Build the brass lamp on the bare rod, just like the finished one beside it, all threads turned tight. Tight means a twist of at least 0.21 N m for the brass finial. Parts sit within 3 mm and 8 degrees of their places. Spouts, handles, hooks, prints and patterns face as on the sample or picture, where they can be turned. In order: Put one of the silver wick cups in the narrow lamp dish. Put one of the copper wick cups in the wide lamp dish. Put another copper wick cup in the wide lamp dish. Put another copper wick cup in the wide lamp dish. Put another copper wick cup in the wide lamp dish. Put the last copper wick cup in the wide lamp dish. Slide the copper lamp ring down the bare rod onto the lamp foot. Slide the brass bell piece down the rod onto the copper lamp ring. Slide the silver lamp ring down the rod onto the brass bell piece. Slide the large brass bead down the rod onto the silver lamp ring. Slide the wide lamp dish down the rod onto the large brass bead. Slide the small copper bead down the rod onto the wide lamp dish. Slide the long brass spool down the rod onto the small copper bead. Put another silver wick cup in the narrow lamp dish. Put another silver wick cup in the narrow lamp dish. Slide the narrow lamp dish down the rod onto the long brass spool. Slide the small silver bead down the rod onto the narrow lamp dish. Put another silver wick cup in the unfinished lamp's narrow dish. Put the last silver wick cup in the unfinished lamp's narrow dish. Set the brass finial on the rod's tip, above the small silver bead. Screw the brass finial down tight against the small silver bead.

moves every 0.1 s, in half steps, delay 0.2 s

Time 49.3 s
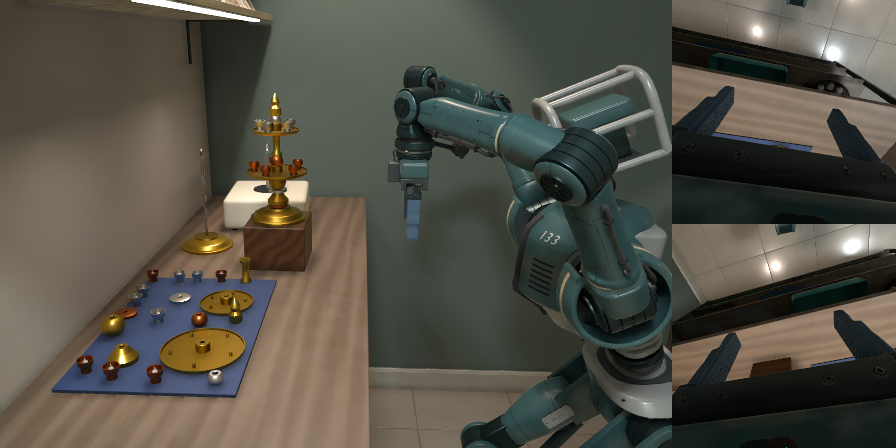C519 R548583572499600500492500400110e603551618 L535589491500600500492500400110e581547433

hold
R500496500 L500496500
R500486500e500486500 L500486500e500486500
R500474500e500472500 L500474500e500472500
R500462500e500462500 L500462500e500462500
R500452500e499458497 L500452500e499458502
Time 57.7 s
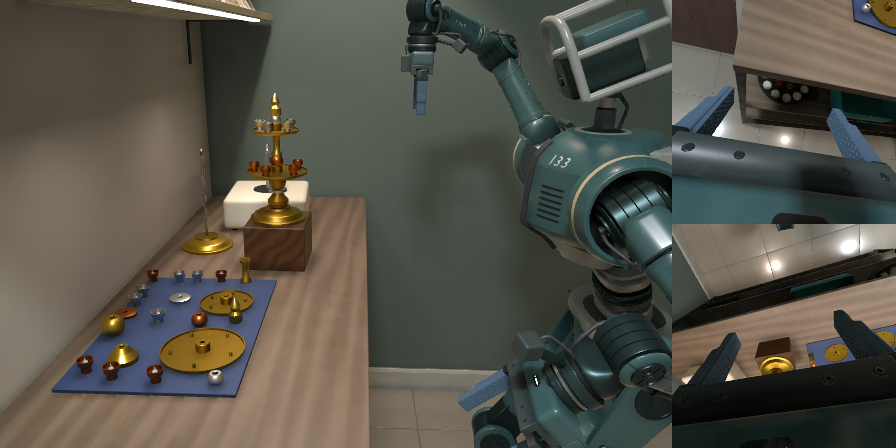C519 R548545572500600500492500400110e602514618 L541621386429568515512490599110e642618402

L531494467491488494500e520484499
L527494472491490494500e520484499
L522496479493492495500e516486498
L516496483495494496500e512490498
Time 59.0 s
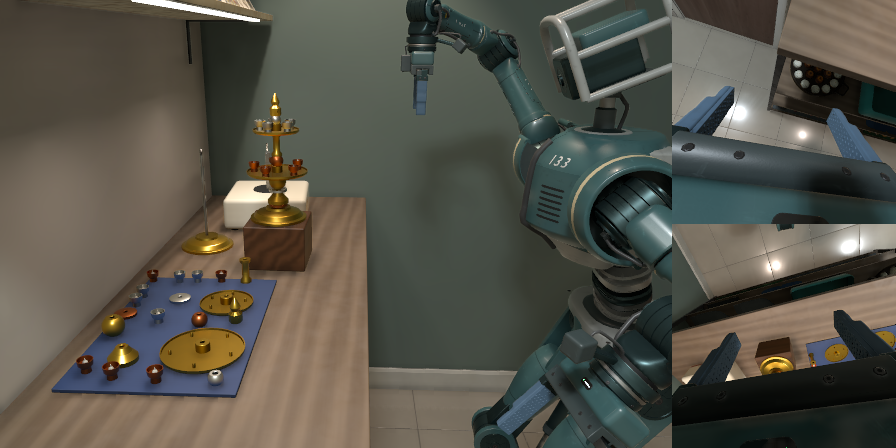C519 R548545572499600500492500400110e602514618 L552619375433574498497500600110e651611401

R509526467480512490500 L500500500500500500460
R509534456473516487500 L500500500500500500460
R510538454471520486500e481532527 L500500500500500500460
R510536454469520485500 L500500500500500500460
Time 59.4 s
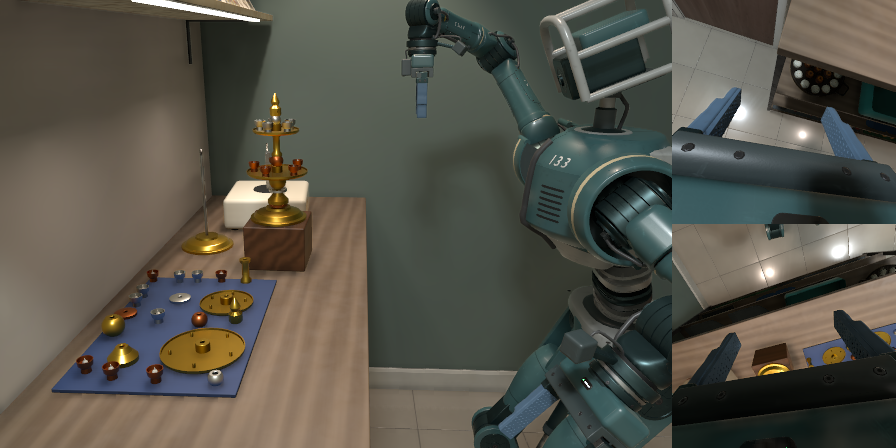C519 R549548567503600491487492401110e602515620 L552619375433574498497500600091e651611401

R509534456469520485500 L500500500500500500465
R509530456469518485500
R509528456469518485500
R508528458469520485500
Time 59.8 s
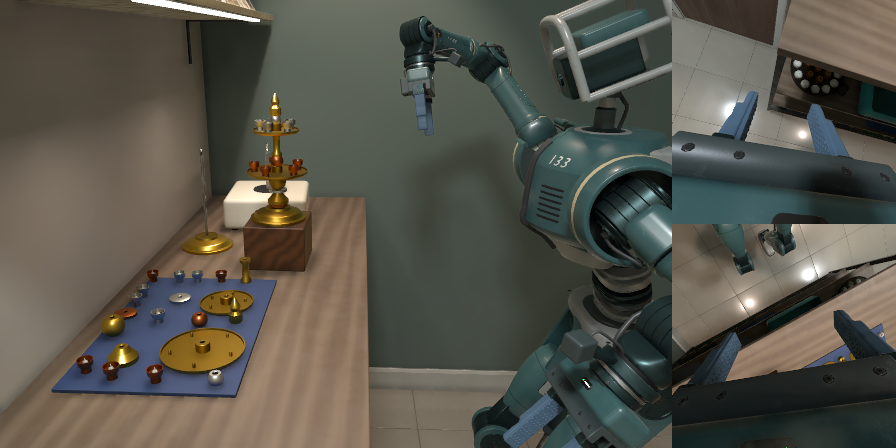C519 R551556558511594469471473408110e598521625 L552619375433574498497500600055e651611401

R507528462469520485500
R507526462471520486500e504528523
R507524462471518486500e504526521
R506524464468518487500e504530523
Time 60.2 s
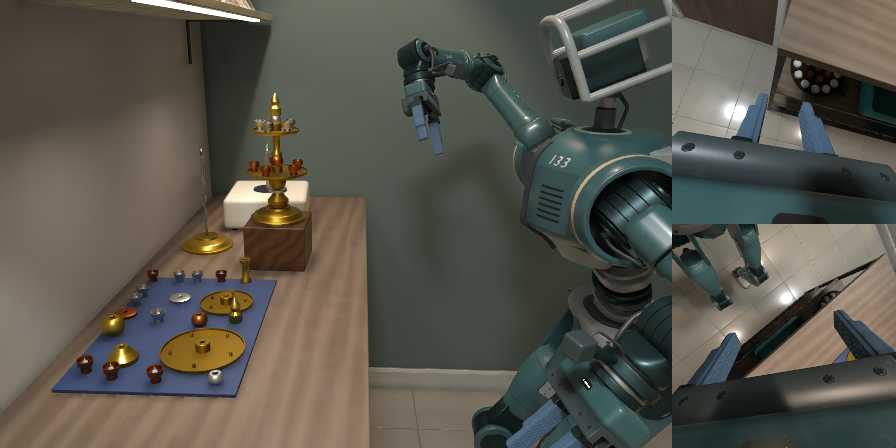C519 R552563548515582444452456424110e598529632 L552619375433574498497500600038e651611401

R505524465469520485500
R505522465469520485500
R504522465471520486500
R503520467471520486500
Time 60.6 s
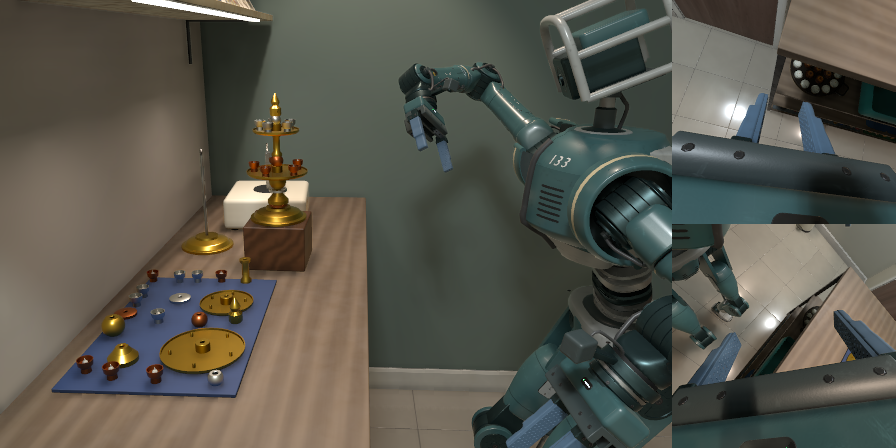C519 R554567541513567427439448440110e598534635 L552619375433574498497500600038e651611401

R505520467469518485500
R505520467469518485500
R502520468471520486500
R502520468471520486500
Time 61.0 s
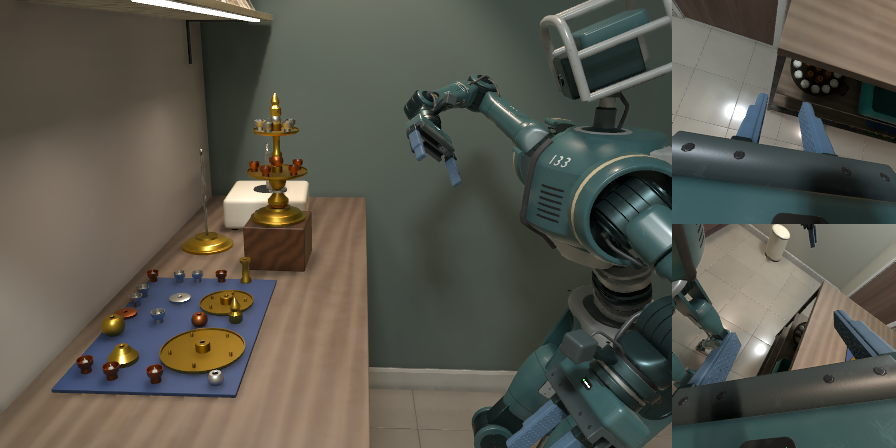C519 R554573532507546411425444465110e597545640 L552619375433574498497500600038e651611401

R502520468469520485500
R502520468468520487500
R502520468468518487500
R503520471471518486500
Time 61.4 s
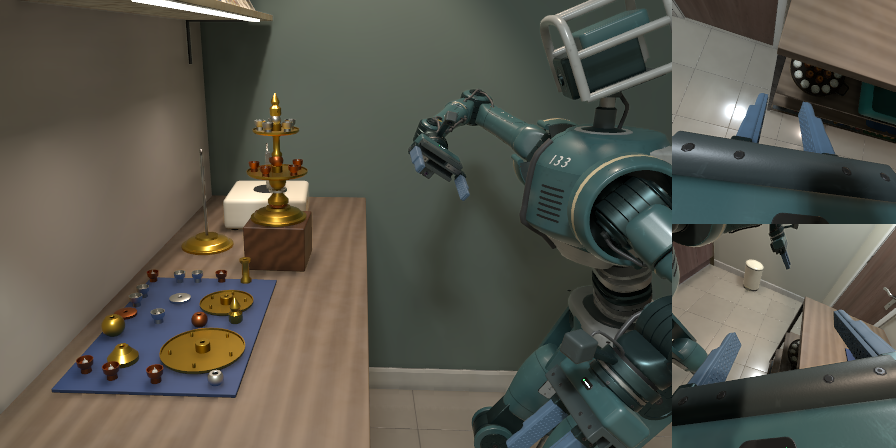C519 R555577525497524403415448489110e595556643 L552619375433574498497500600038e651611401

R502520475475518488500
R501520477477516488500
R501518477477514488500
R501518477479512489500
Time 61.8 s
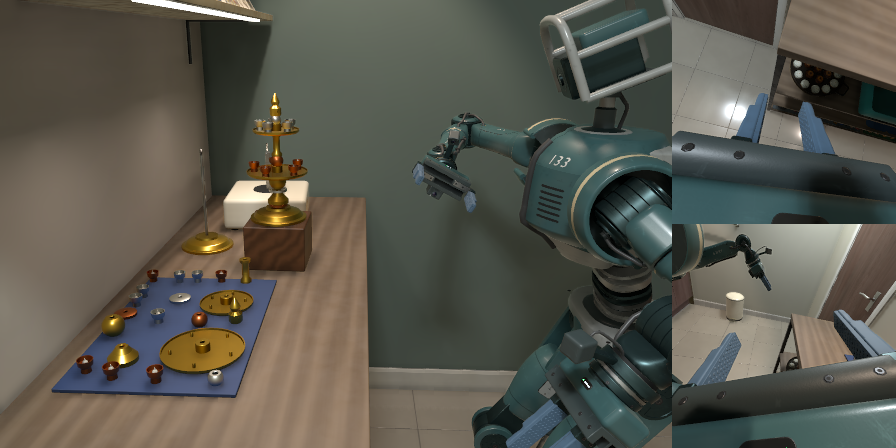C519 R555581520486507401411454509110e592570643 L552619375433574498497500600038e651611401

R503518477479512489500
R503520476477514488500
R502522473475516488500
R501524472473518487500
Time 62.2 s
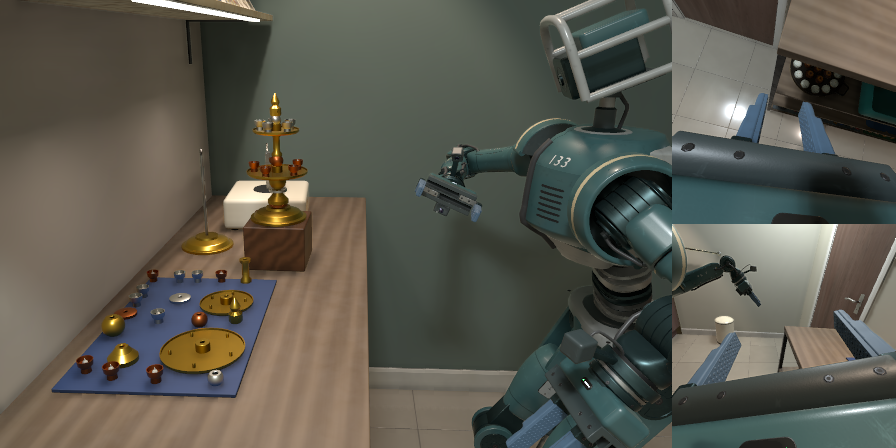C519 R555585515477492403410465524110e592593640 L552619375433574498497500600038e651611401

R501528470471518486500
R503530467471518486500
R502532464471520486500
R502532468471518486500
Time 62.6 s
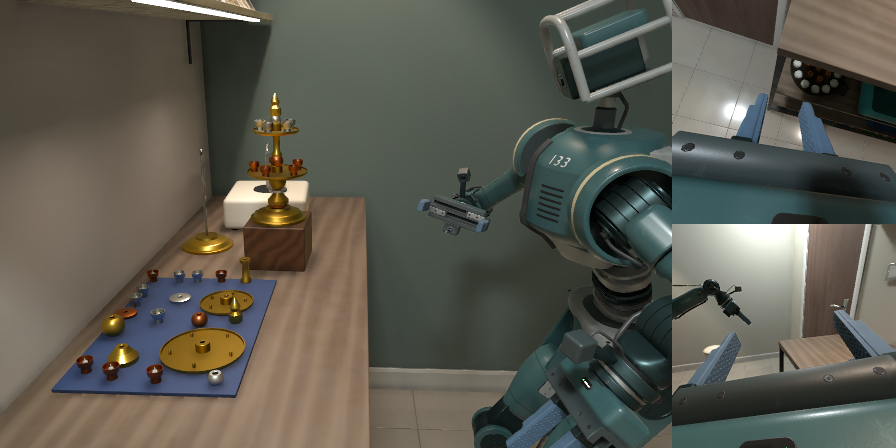C519 R556590509463476410411479541110e601622627 L552619375433574498497500600038e651611401

R502528475479514489500
R502518484486510492500
R501508492
hold
